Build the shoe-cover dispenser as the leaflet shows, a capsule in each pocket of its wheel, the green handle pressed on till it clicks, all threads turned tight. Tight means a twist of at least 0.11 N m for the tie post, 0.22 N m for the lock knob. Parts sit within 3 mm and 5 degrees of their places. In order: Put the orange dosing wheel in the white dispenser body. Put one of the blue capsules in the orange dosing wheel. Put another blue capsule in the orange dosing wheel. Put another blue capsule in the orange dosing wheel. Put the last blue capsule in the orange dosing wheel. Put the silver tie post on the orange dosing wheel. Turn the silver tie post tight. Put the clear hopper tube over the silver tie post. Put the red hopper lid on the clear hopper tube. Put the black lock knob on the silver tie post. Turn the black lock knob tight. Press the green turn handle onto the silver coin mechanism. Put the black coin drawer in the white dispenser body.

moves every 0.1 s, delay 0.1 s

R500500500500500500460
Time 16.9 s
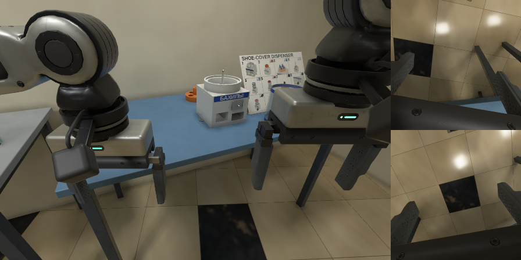C530 R537549295500600500400500501110e606508278 L472561298500600500400500501110e401517288 E500531

R501500500500502500460
R503499499499506500460
R506499498499510500489
R508498498498514500500
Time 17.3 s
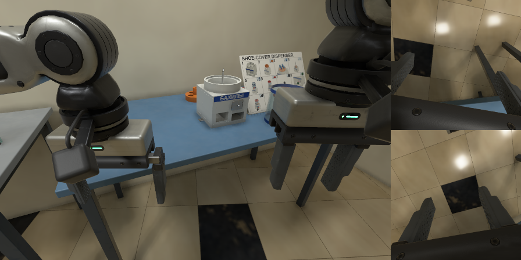C530 R538549294500600499400500509060e607508277 L472561298500600500400500501110e401517288 E500531

R509498498498517501500
R510499498498519501500
R511500497498519501500
R511500497498519501500
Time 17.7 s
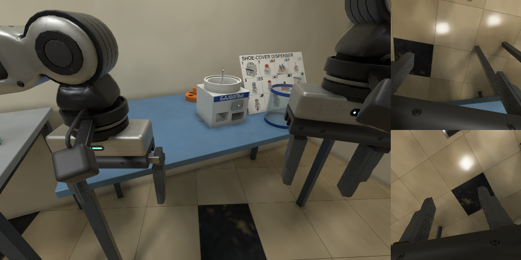C530 R542548293498600496406499535060e610509273 L472561298500600500400500501110e401517288 E500531

R511500497498519501500e509501488
R511501497498519501500e509501488
R511501498498519501500e509503488
R511502498498519501500
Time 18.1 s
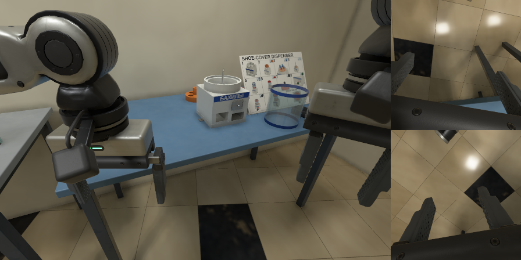C530 R546549292495600495418499557060e613510269 L472561298500600500400500501110e401517288 E500531

R511502498498519502500
R510502497498519502500
R510502498498519502500
R510501498499518502500
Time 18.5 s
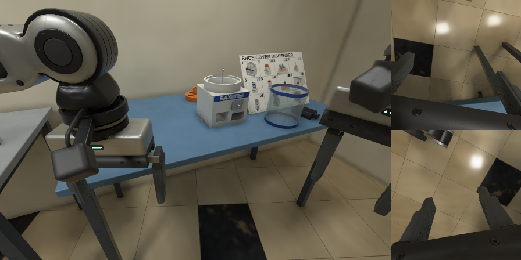C530 R551549291491599494437499578060e618513264 L472560298500600500400500501110e401517288 E500531

R511501498499518502500
R511501498499519502500
R510501498499519502500
R510501498499519502500
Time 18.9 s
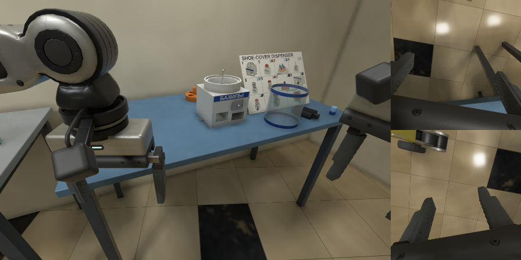C530 R556550290486599496464499593060e623517257 L472560298500600500400500501110e401517288 E500531

R510501499499519502500
R511501499500519502500e508506483
R511501498500519502500
R511501498500518502500
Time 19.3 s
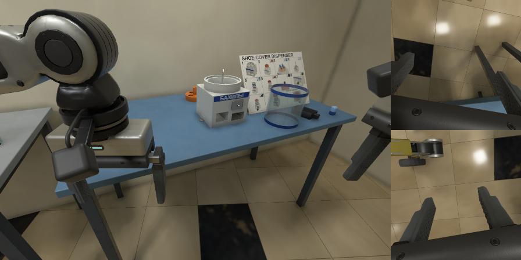C530 R560550290482598500492499600060e626521250 L472561298500600500400500501110e401517288 E500531

R512501499500518502500
R512500499500519502500
R513499498500519502500
R513499498500519501500
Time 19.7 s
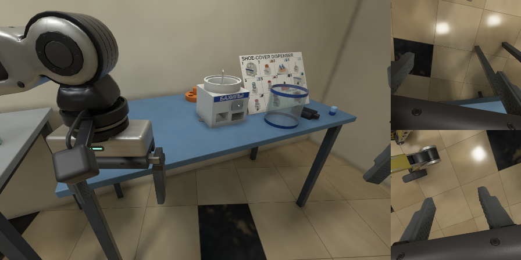C530 R565551289479598504516499599060e628524245 L472561298500600500400500501110e401517288 E500531

R513500499500519501500
R513500499500519501500
R515499498500519501500
R515499498501519501500
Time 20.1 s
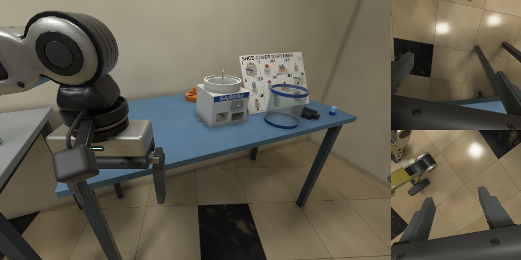C530 R571550289480597510543499590060e629528240 L472561298500600500400500501110e401517288 E500531

R515500498501519500500
R515500498500519500500
R515499498500519501500
R516499498500519501500
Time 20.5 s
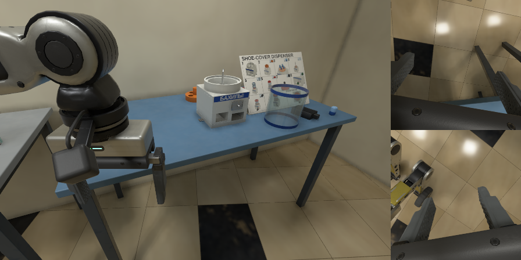C530 R577550288482597516566499575060e630533234 L472561298500600500400500501110e401517288 E500531

R515500498501517501500
R513500498501514501500
R510500499500511500500
R507500499500508500500
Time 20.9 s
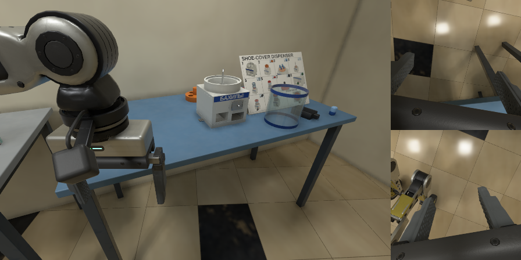C530 R583550287485597521582500557060e630536229 L472561298500600500400500501110e401517288 E500531

R504500500
R502500500500501500500
hold
hold
hold
